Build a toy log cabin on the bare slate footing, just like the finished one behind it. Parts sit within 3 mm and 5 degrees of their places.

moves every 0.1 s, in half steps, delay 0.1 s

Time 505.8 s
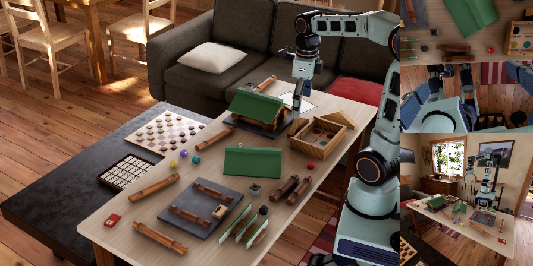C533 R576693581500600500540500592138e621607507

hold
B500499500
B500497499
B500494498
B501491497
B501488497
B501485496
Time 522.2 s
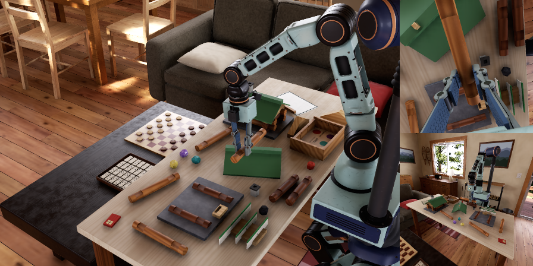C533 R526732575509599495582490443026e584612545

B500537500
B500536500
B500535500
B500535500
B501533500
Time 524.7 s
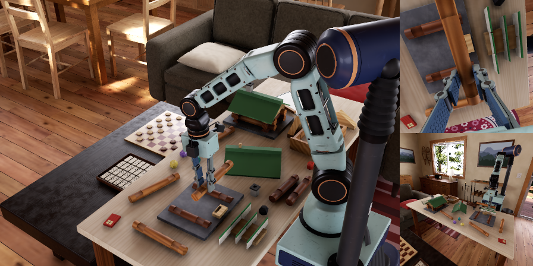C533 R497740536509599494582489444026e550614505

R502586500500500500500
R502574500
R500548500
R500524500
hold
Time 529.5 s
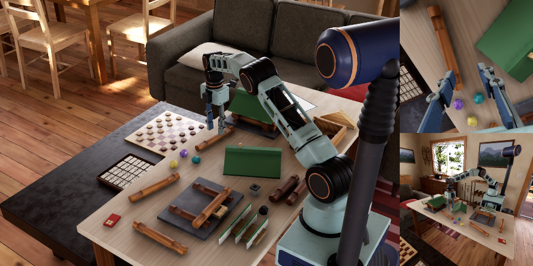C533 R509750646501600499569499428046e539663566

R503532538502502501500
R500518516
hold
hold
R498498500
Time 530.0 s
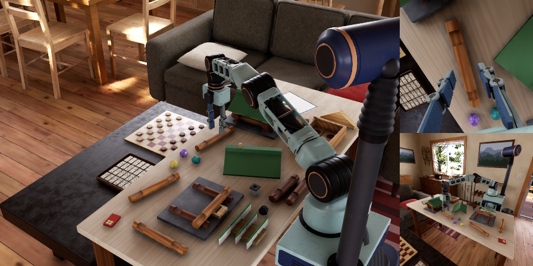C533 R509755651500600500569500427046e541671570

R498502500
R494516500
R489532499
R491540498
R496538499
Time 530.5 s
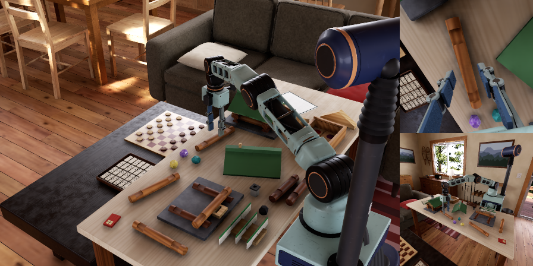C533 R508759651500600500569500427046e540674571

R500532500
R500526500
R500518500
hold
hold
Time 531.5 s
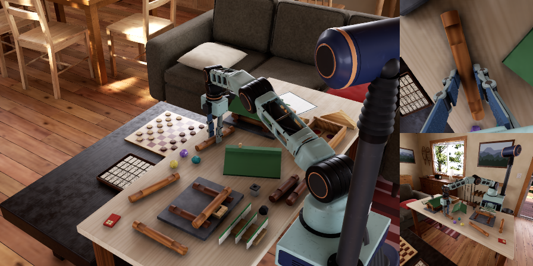C533 R508766651500600501569500427027e539676571

hold
hold
hold
R500474500
R500446498
R496418484
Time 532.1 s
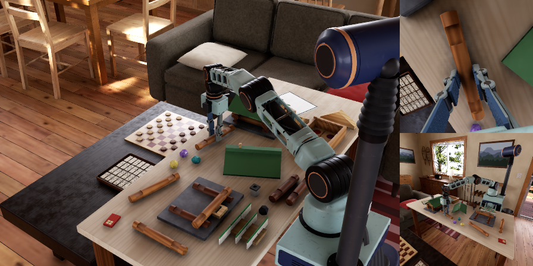C533 R508759650500600501569501427026e539673570

R492416467
R484436436498496500500
R477464407498492500500
R472482396500492498500
R471484392500494498500
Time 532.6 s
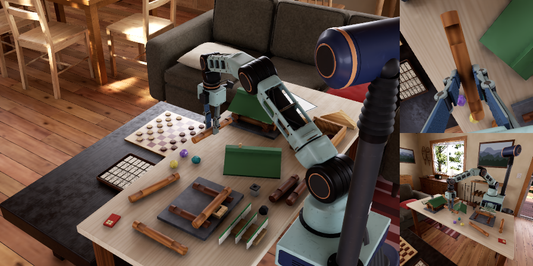C533 R503747632500600501572501430026e536649555

R473488391498494499500
R474488393498492499500
R472488394498492499500
R471490392498492500500
R472498394498492500500
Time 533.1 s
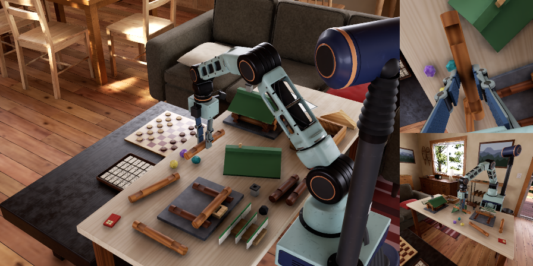C533 R494743600500600501577501436026e535632536

R472506394498494499500
R472512396498494499500
R472514396498492500500
R474514393498492500500
R473516398498494499500
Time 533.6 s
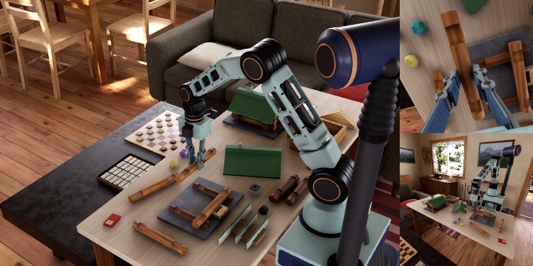C533 R487747571500600500581500441026e536625521

R474528403498494499500
R477540417500494500500
R487544448500496500500
R495540479
R499526496
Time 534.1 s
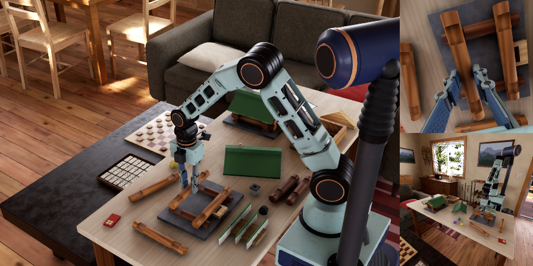C533 R483756556501600500583499444026e532625515

hold
hold
hold
R500510500500500502500
R500520500501500504500
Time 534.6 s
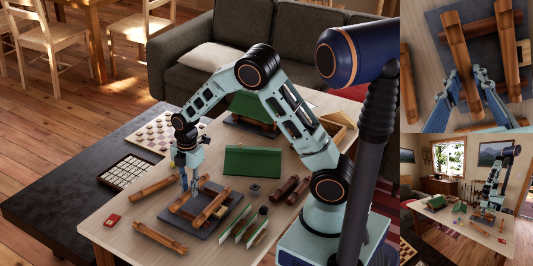C533 R483758556500600500583500444026e531626516

R500522500
R500518500
R500514500
R500512500
hold
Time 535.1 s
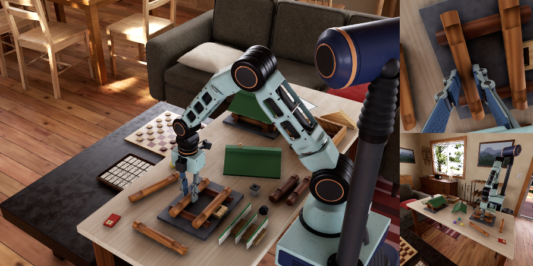C533 R483763556499600500583501444026e529628517

hold
hold
R500502500500498500514
hold
hold
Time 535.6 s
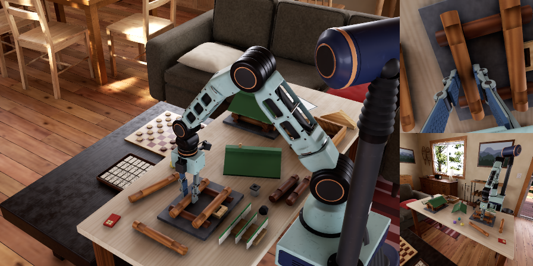C533 R483763556500600501583501445037e529628517

hold
hold
hold
R502472500
R509446502500502500500
R536438505
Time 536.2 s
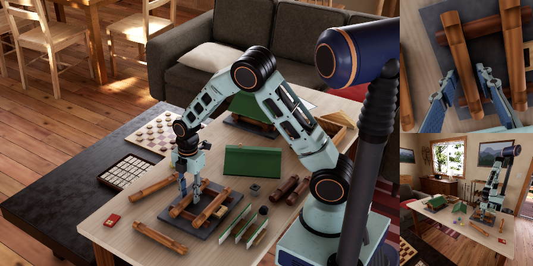C533 R484757556499600501583501444040e532625516

R566452510500504500500
R592470514500504500500
R605490517498504499500
R612500518498506499500
R607502517500506498500
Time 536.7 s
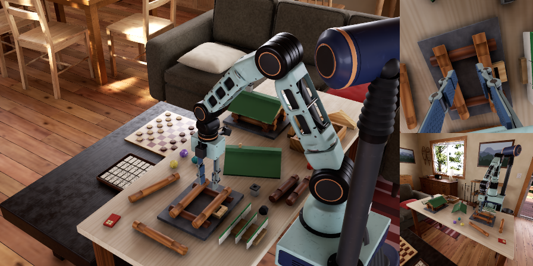C533 R505750560499600501581501442040e548616514

R609500516500506498500
R610500518500506498500
R610500518
R609500516500504498500
R609500516500506498500
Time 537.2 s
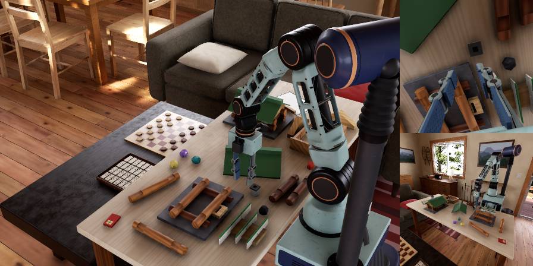C533 R535750565499600500578501438040e561612514

R610502518500506498500
R607504517500506498500
R599508517
R575516512500504498500
R545524507
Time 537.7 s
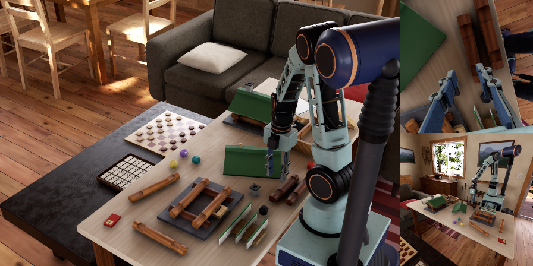C533 R563752569499600500575501434040e568611518

R517518504
hold
R500500500
hold
R500502500
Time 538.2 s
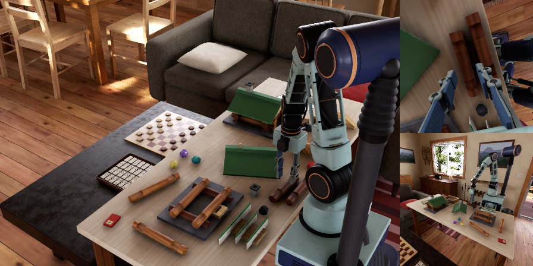C533 R567755570500600500575500434040e568612520

R498518500501498498500
R497534503
R497538503
R498536500
R500532500
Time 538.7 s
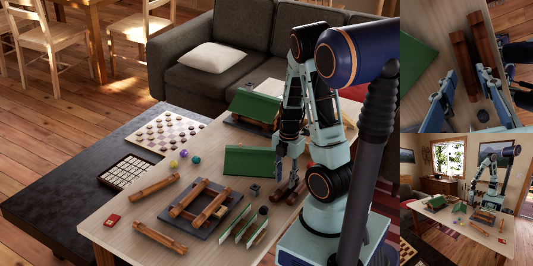C533 R566762570501600500575500434040e564616527

R500528500
R500516500
hold
hold
R500500500500500500477
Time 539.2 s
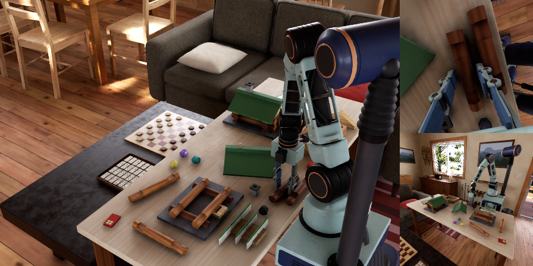C533 R566766570501600500575500434040e563617531

hold
hold
hold
hold
hold
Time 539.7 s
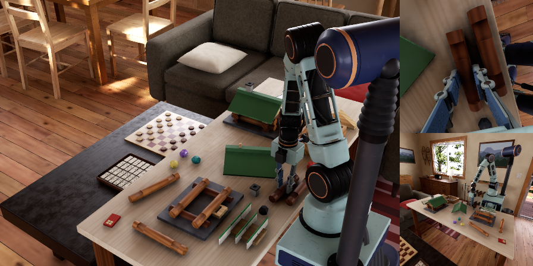C533 R566766570501600500575500434026e563617531

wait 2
R500472500
R498444500500498500500
R489424499500492500500
R479424499500484500500
R466448496500474500500
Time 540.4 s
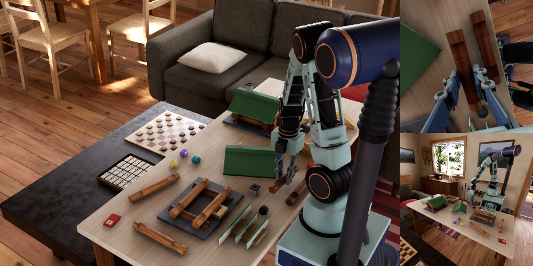C533 R563750570500600501581500441026e568611517

R456480497498466500500
R450498498498462500500
R448500496500460500500
R449500494500462500500
R450500496500462500500
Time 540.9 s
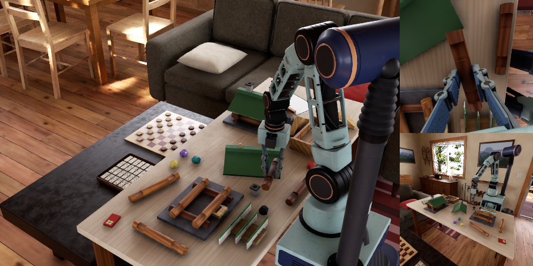C533 R551749569501600501595500469026e566611515

R450500496500462502500
R452500496500462502500
R452500497500462500500
R450500496500460500500
R450500496500462502500
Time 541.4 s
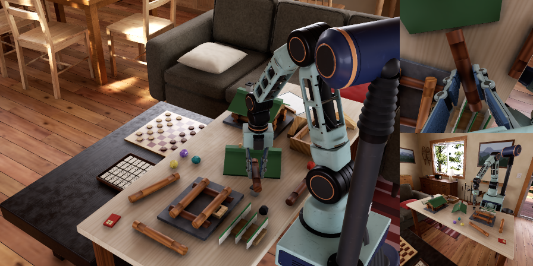C533 R537749568501600501600499505026e562612516

R452500496500464502500
R450500496500462500500
R450500496500462500500
R452500496500462502500
R452500497500462502500
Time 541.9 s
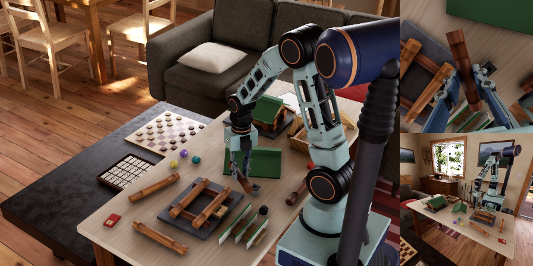C533 R524749567500600501592500540026e558614518

R450500498500462500500
R450500496500462500500
R452500496500462502500
R452500496500462502500
R452504497500464500500
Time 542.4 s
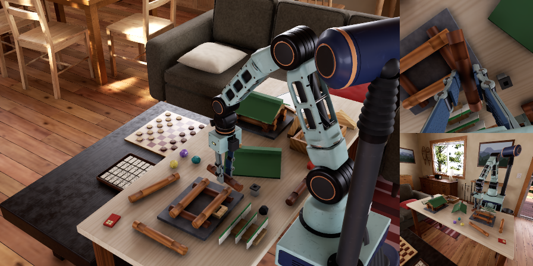C533 R509750565499600501569500572026e553616520

R456508497500466500500
R466520496500474502500
R479526499502484501500
R491520498500492500500
hold
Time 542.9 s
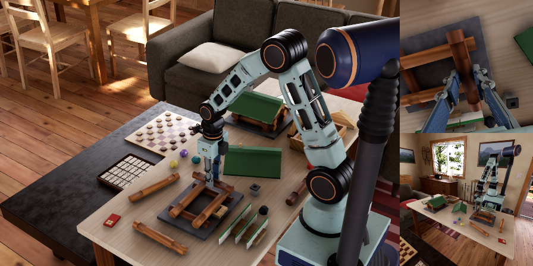C533 R503754565499600501555500583026e548619524

R500500502
hold
R500502500
R500508500502500500500
R500516500503500497500
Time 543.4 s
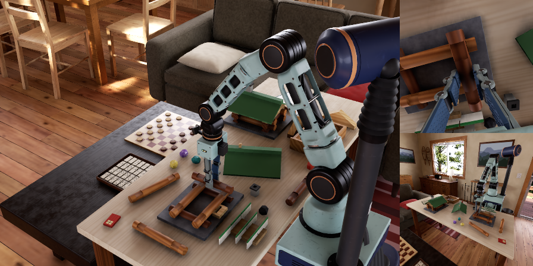C533 R503755565499600502556499583026e547620524

R502520500
R500518500
R500514500
R500512500
hold
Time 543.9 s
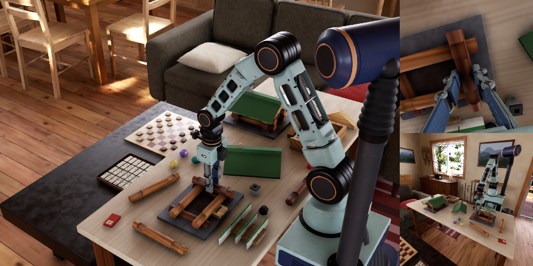C533 R503759565500600502556498583026e544622526

hold
R500502500500500500514
hold
hold
hold
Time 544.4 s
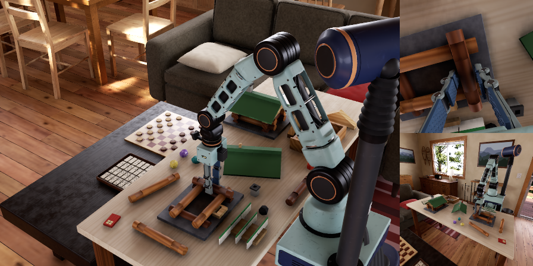C533 R503760565500600502556498583040e544622526

hold
hold
R500474500
R504450499500498500500
R523444501500488500500
R543452500498476499503
